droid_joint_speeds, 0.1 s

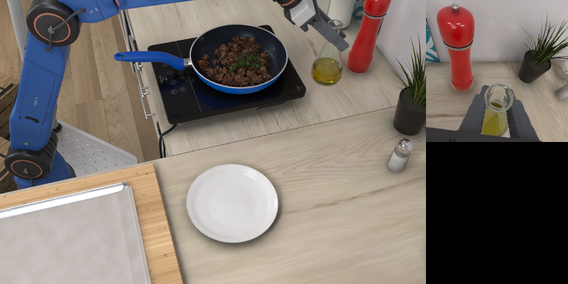R joints -29 18 63 -4 52 -1, 1062 347 1063, 67 30 -68, 48 -87 9, 30. Camera 1246 -604 1801, -31 55 -77, 87 49 0

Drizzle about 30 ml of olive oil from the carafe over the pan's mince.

[-0.16, -0.03, -0.09, -0.75, 0.16, 0.02, 0.84]
